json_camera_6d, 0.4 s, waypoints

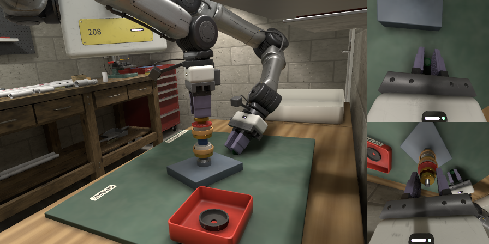R 41 -28 628, 8 97 24, -13 -23 96, 36. L 146 71 764, -56 82 -15, -50 -18 85, 19. Base. Camera 306, -8 -97 -25
{"right": {"position": [0.041, -0.028, 0.628], "rotation": [-0.989, 0.105, -0.108, -0.130, -0.233, 0.964], "gripper": 0.036}, "left": {"position": [0.146, 0.071, 0.764], "rotation": [-0.665, -0.550, -0.505, -0.497, -0.180, 0.849], "gripper": 0.019}, "base": [0.000, 0.000, 0.000]}

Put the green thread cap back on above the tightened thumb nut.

{"right": {"position": [0.041, -0.029, 0.627], "rotation": [-0.989, 0.104, -0.104, -0.125, -0.233, 0.964], "gripper": 0.017}, "left": {"position": [0.147, 0.071, 0.764], "rotation": [-0.665, -0.549, -0.506, -0.497, -0.180, 0.849], "gripper": 0.000}, "base": [0.000, 0.000, 0.000]}
